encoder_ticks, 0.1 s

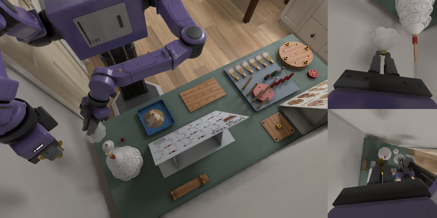R joints 143 -2 15 42 24 -122 -66, 601 -205 588, 9 -17 -98, -88 -47 0, 10. L joints 86 9 95 97 -97 -64 47, 471 -200 341, 32 -63 -71, 89 45 0, 15. Torso joints 816. Camera 768 14 973, -38 10 -92, 39 92 -6
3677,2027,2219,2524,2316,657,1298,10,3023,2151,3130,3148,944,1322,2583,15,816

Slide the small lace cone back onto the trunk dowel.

3674,2026,2220,2514,2321,647,1302,0,3086,2134,3158,3076,993,1265,2639,0,814
